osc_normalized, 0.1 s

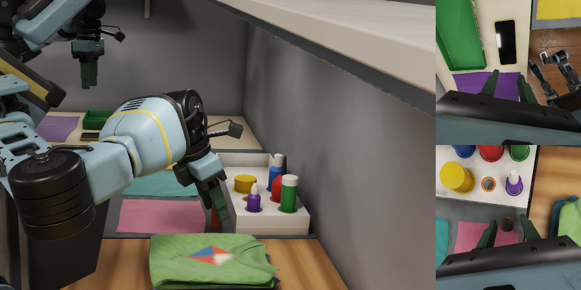R 423 -460 823, 39 -6 -92, -14 -99 1, 50. L 454 222 939, 0 0 -100, -71 -71 0, 40. Base. Camera -166 -1295 1239, 55 79 -28, 83 -56 5

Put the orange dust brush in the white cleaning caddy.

[0.000, 0.000, 0.000, 0.000, 0.000, 0.000, 0.83, 0.000, 0.000, 0.000, 0.000, 0.000, 0.000, 0.27, 0.000, 0.000, 0.000]
